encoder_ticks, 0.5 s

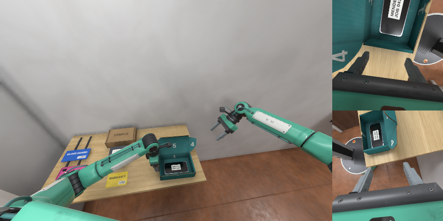R joints 74 43 -84 77 -65 76 -76, 639 -206 241, -22 53 -82, 96 26 -9, 72. L joints 27 31 -50 112 42 -98 161, 468 129 107, 4 -9 -100, -96 -27 -1, 84. Torso joints 794. Base. Head 10 39. Camera 140 14 796, 76 13 -63, 17 -99 0
2886,2533,1088,2922,1304,2917,1185,72,2355,2396,1474,3321,2524,935,3885,84,794,0,0,2048,2157,2492

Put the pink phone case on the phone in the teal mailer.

2886,2532,1088,2921,1304,2917,1185,72,2255,2616,1574,3397,2620,1035,3801,87,794,0,0,2048,2158,2493
